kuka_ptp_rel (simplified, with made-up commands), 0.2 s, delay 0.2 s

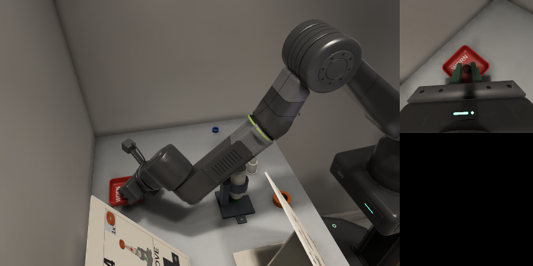R joints -1 64 67 -61 33 -85, 807 -132 21, 46 -48 -75, -72 -70 0, 21. Torso joints 481. Camera 752 417 652, -20 -74 -65, -97 26 0

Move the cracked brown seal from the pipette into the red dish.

PTP_REL {A1 -0.08, A2 0.02, A3 -0.13, A4 0.14, A5 0.11, A6 -0.11}
GRIP(30.8)
